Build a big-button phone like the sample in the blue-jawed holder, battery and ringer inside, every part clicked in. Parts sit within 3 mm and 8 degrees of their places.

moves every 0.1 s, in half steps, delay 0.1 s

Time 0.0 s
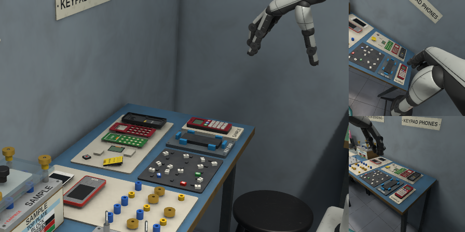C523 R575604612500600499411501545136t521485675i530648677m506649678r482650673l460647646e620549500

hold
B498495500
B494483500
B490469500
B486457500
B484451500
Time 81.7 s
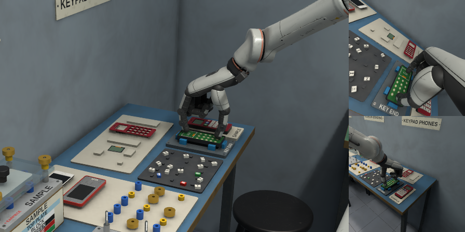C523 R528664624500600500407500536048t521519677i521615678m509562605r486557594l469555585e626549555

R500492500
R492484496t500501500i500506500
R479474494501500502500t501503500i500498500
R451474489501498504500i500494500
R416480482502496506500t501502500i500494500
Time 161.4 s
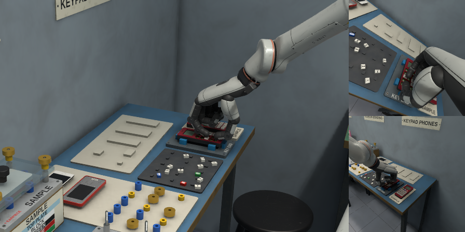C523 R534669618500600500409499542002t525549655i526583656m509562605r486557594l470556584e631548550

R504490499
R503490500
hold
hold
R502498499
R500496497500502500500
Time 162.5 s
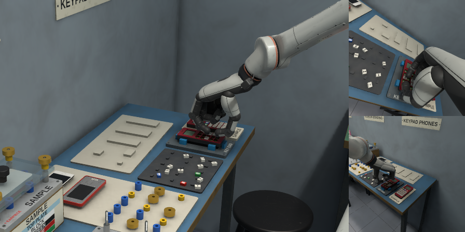C523 R535665615500600500414500551003t525549655i525584657m509562605r486557594l470556584e634547546

R500496482500522500500
R500496479500522500500i499500500m501500500
R499498477499524498500
R500498479499526498500
R500498479500526500500
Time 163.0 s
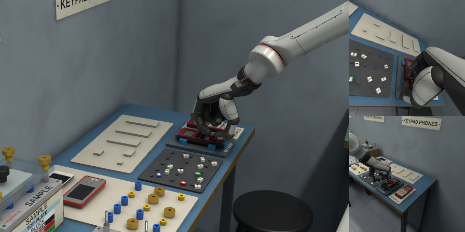C523 R535664609500600500427500568003t525549655i526584656m509562605r486557594l470556584e637547543

R501498476500528500500
R500500469500536500500
R499502462500546500500
R499506456499550498500
R499510456499548498500
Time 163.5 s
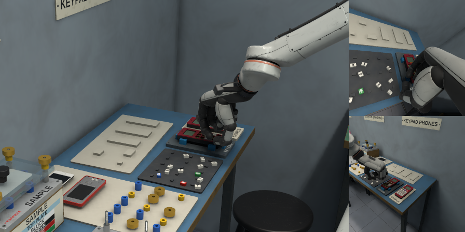C523 R535664602499600500452500588003t525549655i525584656m509562605r486557594l470556584e638547542

R499522459499536498500
R500532460499522498500
R501530470499510498500
R500524479499504498500
R501514489
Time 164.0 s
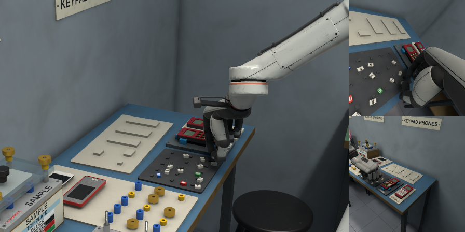C523 R534670591500600501480499598003t525549655i525584656m509562605r486557594l470556584e629547543

hold
hold
hold
R505502506
R508506512
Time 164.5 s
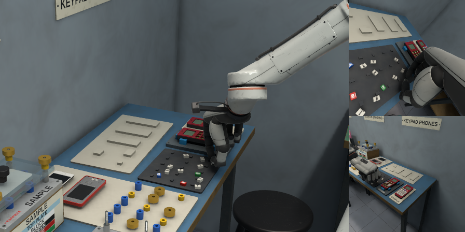C523 R534672590500600500481500598003t525549655i525584656m509562605r486557594l470556584e629547543

R508510512
R506510508
R504508505
R503504503t500503499i500498500
R501502502t500505499i501496500
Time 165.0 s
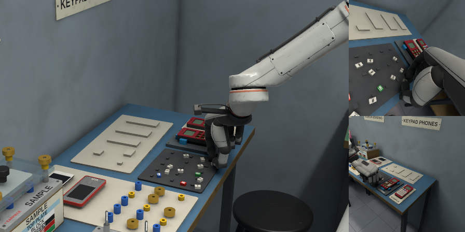C523 R536674592500600500480500598002t525549655i525584656m509562605r486557594l470556584e628548544

hold
Rt500504500i501495500
Ri500496500
Rt500503500i500496500
Rt500500499i500499499
